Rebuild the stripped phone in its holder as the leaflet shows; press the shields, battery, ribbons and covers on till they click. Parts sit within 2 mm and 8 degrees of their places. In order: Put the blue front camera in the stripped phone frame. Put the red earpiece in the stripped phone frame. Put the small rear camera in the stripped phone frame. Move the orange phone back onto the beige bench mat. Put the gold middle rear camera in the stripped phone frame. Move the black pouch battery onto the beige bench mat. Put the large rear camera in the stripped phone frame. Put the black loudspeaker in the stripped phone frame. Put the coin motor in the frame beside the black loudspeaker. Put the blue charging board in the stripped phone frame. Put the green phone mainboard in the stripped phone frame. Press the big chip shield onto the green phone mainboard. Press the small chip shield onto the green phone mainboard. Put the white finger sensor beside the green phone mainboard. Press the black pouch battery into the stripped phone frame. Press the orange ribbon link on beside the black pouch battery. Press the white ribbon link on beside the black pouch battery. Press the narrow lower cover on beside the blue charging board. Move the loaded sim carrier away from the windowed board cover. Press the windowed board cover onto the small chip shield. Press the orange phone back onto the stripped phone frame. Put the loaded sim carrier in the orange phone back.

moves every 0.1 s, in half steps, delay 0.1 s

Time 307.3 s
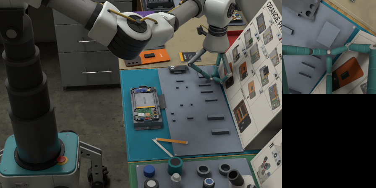C538 R563744575500600500600500508013t500487668i511506668m489507667e494659515

hold
hold
hold
hold
Rt500505500i495498500m504497500
hold
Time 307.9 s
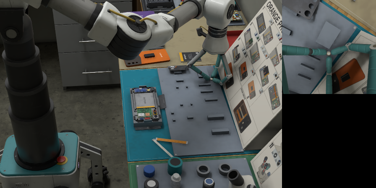C538 R563745575500600500600500508012t500487668i511506668m489506667e494659516

Rt500505500i495497500m504497500
Rt500501500i500499500m501500500
Rt500503498i497498498m504498498
Rt500504497i495497496m505497496
Rt500505497i493496496m507496496
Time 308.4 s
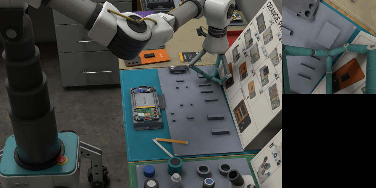C538 R563745575500600500600500508003t500492667i507504668m493504668e494659516

Ri493496495
Rm507496496
hold
hold
hold
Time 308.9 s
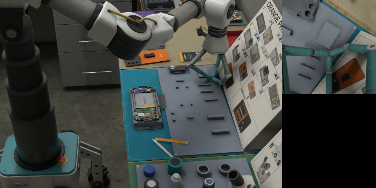C538 R563745575500600500600500508003t500492667i507504667m492504668e494659516

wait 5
R499496502
R499494502t500506497i492495495m508495495
R499488502t500505497i493496496m507496495
R499468502t500505498m507496496
R497454500
R497474500
R498508499
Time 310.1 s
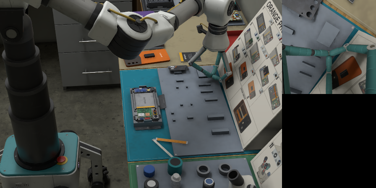C538 R563741575500600500600500508003t500492667i507504668m493504668e494658515

R497522500
R499518502
hold
hold
hold
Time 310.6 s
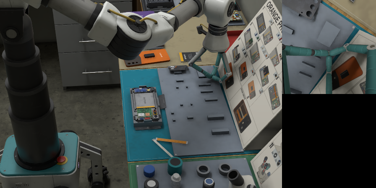C538 R563743575500600500600500508003t500492667i507504668m493504668e494659515

hold
R499500502
R499504502
R499508502
R496508502
R496508502
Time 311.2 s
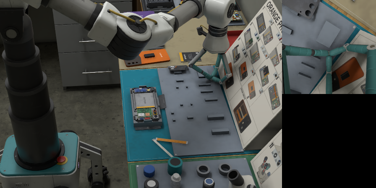C538 R563744575500600500600500508003t500492667i507504668m493504668e494659516

R497506503
R499498502
Rt500505497
hold
hold
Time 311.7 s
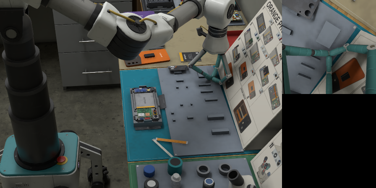C538 R563745575500600500600500508003t500492667i507504668m493504668e493660516

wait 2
Rt500504498i495497498m505497497
Rt500501499i498499499m502499499
Rt500499500i501500500m499500500
Rt500498500i501501500m499501500
Rt500497500i502501500m498501500
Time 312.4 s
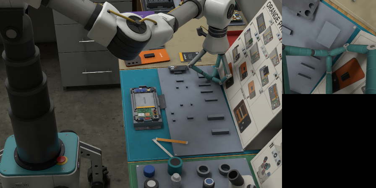C538 R563745575500600500600500508004t500492667i507504668m493504668e493660516

Rt500496500i504502500m497502500
hold
hold
R496496502
R496494502t500500501
R497492503
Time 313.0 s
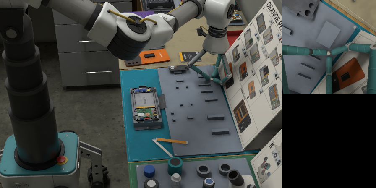C538 R563745575500600500600500508012t500487667i511506668m489506668e493660516

R499488502
R499484502
R499472502
R497466500
R499470502
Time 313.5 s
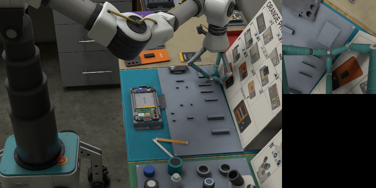C538 R563742575500600500600500508013t500487668i511506668m489506668e494659515

hold
hold
hold
R497496500
R498486499
R498478499
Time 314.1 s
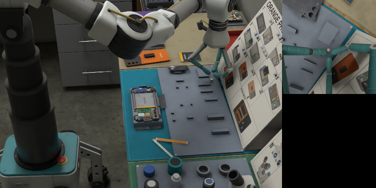C538 R563739575500600500600500508013t500487668i511506668m489506668e494658514

R498492499
R497512500
R499520502
hold
R499502502501500498500
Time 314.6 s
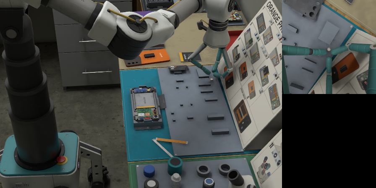C538 R563739575500600500600500508013t500487668i511506668m489506668e494658514

hold
hold
hold
R499512502
R497522500
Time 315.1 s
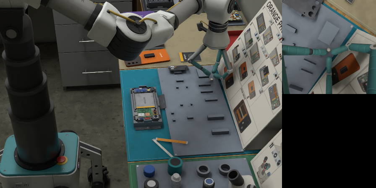C538 R563740575500600501600500508013t500487668i511506668m489506668e494659514

R497526500
R497518503
R497512503
R499508502
hold
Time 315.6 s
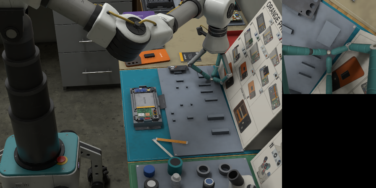C538 R563744575500600501600500508013t500487668i511506668m489506668e493660515

R499502502
hold
hold
hold
Rt500503500i497499500m503498500
Rt500505500i495498500m504497500
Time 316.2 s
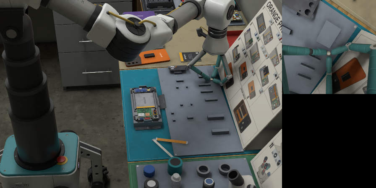C538 R563745575500600501600500508012t500488668i511506668m489506668e493661515

Rt500505500i495498500m504497500
Rt500505500i496497500m505497500
Rt500502498i498498498m503499498
R497498500t500504496i495497496m505498496
Rm505497496
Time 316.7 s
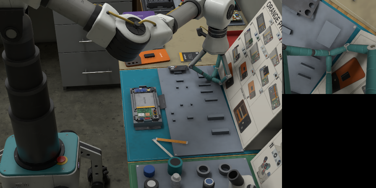C538 R563745575500600501600500508003t500493667i508504668m493504668e493661515

hold
Rt500504498i494496497m506496497
Ri494496496
Rm506496496
hold
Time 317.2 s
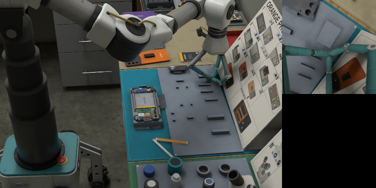C538 R563745575500600501600500508003t500493667i508504667m493504667e493661515

hold
hold
hold
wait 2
R499496502
R499494502
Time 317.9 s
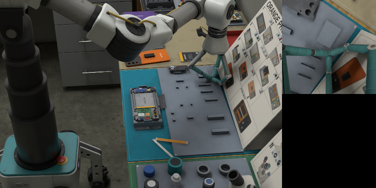C538 R563745575500600501600500508003t500493667i508504667m493504667e493661515

R499488502
R497474500
R490456496i494497497m505497497
R467442477t500504498i495497498m505498498e496484446
R443436456t500505498i494497497m506497497
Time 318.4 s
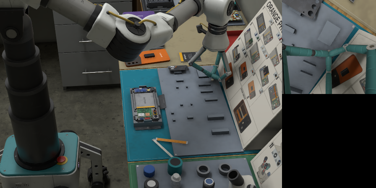C538 R562740574500600501600500508000t500494666i505503666m495502666e493660514

R431452446t500503502i497498502m503499502
R447472460t500500501i499499500m502500500
R472490481499500502500t500503498i495497497m506497497
Rt500508495i490494494m510495494
R496498502t500505497i493496496m506497496
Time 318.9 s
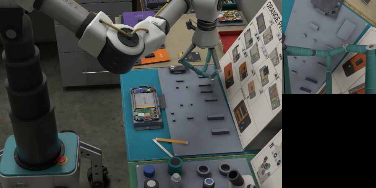C538 R553733566501600501600499508000t500495667i506503667m495502667e489659499

Rt500502499i496498498m504498498
Rt500502499
R502494504m503498499
R511486512t500499499i500500499m500501499
R526484522t500494500i504503500m496503500
R550498540t500493500i506504500m494504500
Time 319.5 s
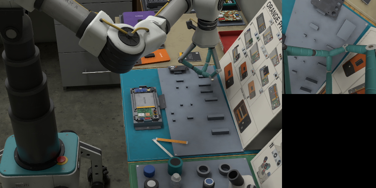C538 R553733567500600500600500508000t500494667i505503668m495503667e490658500

R560520549i505503500
R548542542
R527548526
R511536509
hold
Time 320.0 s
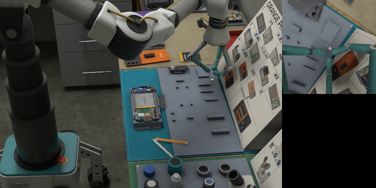C538 R563737574499600500600501508013t500487667i511507667m489507667e494658513

hold
hold
hold
R499510502
R499520502
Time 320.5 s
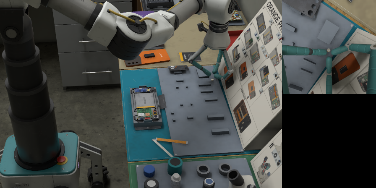C538 R564740574500600500600500508013t500487667i511507667m489507667e494659514

R497524500
R497518500
R497512500
R499508502
hold
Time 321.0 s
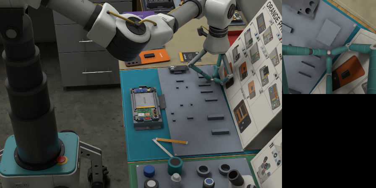C538 R563744574500600500600500508013t500487667i511507667m489507667e493660515

hold
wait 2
R497498503t500505500i496497500m504497500
R497500503
Rt500505500i496498500m504497500
Rt500505500i496498500m504498500
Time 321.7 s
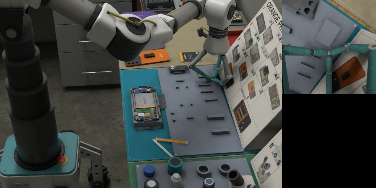C538 R564745574500600500600500508005t500491667i508504667m492504667e493660516

Rt500502499i497499499m503499499
Rt500503497i495497496m505497496
Ri495497496
Rt500504497i495497496m506496496
Ri494497497
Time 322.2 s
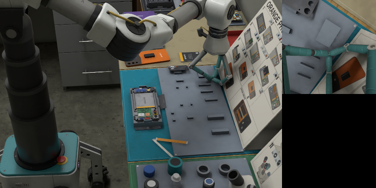C538 R564745574500600500600500508004t500493666i507504667m492504667e493660516

Rt500505498i493496496m507496496
hold
Rt500506497i492495495m509495495
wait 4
R499498502
R499496502
R499494502
R499492502
R499488502
R497486500m507494495
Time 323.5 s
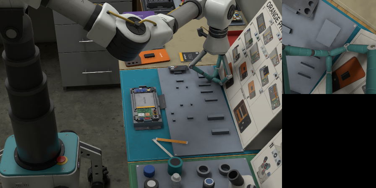C538 R564745574500600500600500508003t500493666i507504667m493504667e493660516

hold
hold
R499496502
hold
hold
hold
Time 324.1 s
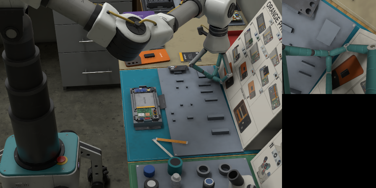C538 R564743574500600500600500508003t500492667i507504667m492504667e493660515

R496478499
R488460495i493494495
R467444477e495484445
R440442456
R411456431
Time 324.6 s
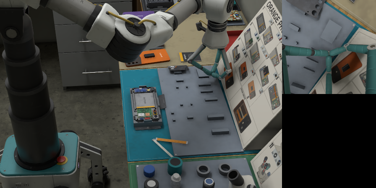C538 R561737572500600500600500508003t500492667i507504667m493504667e493659512

R390474416
R378488405
R374494404
R372496403e417494373
R374498404
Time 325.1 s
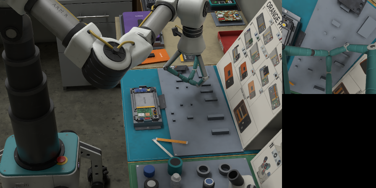C538 R539733554501600501600499508003t500492667i507504667m493504667e481660486

R372498403
R374498404
R380500410499498502500
R391504419
R419518441
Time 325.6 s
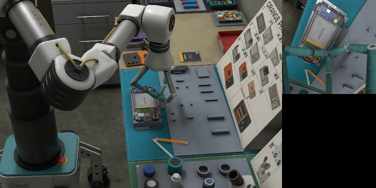C538 R514733535501600500600499509003t500492667i507504667m493504667e462656462

R448528463
R475526483
R490516494
hold
hold
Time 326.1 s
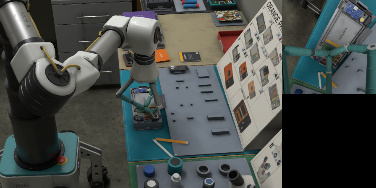C538 R505738528500600500600500509003t500492667i507504667m493504667e452653454

hold
hold
R499500504i494494496
R499502504
hold
R499504502
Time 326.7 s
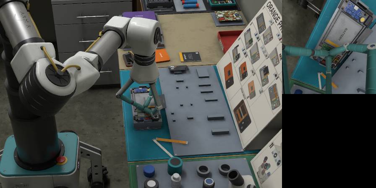C538 R505738528500600500600500509004t500492667i508503667m492503667e452654455

R499504502
R497504500
R499504502
R499504502
R499506502
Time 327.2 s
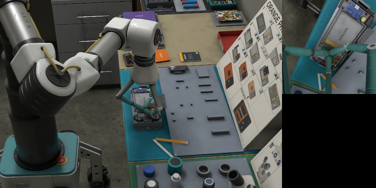C538 R506739528500600500600500509004t500492667i508502667m492503667e452654455

R499498502
hold
Ri491497496m507495496
hold
hold
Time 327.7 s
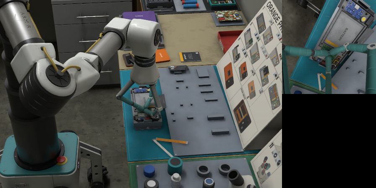C538 R506739528500600500600500509004t500492667i508503667m492503667e452654455

hold
R497498503500498500500
R497498503500494500500
hold
R500500503500500500500
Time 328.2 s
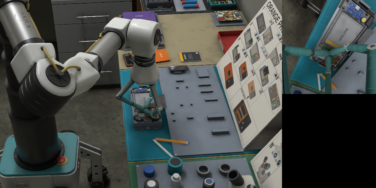C538 R506739528500600500599500511004t500493666i508504667m492502667e452654455

R500500500500508500500
R500502500500512500500i493494495m508497496
R498500499500508500500
R496500499500494500500
R494500500500488500500
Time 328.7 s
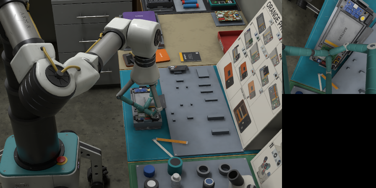C538 R506739528500600500600500507004t500492666i508502667m492504667e452654455

R494500500500494500500i492497496
R497500503500504500500
R497500503500512500500
R499500504
R499500504500502500500
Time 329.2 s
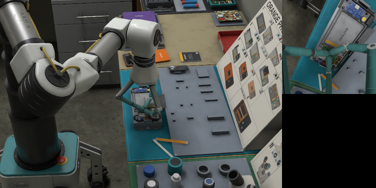C538 R505739528500600500600500507004t500493666i509502667m492504667e452654455

R500500503500496500500
R499500502500494500500
Ri491497495m507495495
hold
hold
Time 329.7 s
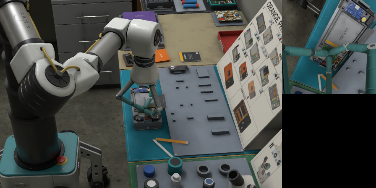C538 R505739528500600501600500509004t500493666i508502667m492504667e452654455

Rt500505497i493498496m506495496
Rt500502499i497499499m502498499
R499500502t500499500i501500500m499500500
Ri501501500m499501500
Rt500498500i502501500m498501500
Rt500497500i503502500m497502500
Rt500496501
hold
Rt500499500
R499496502m499501501
R499494502
R499490502m499501501
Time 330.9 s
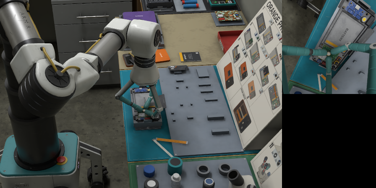C538 R505740528500600501600500509011t500488666i512504667m489505667e452654455

R499486502
R499476502t500499501i500501500
R499470502
R499472502i500501500
hold
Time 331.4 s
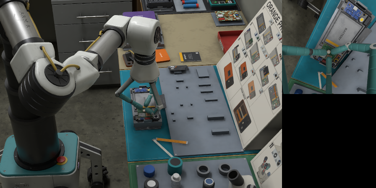C538 R506737528500600501600500509013t500488667i512505667m488506668e452653454

Ri499501500
hold
hold
R497478503
R497460503
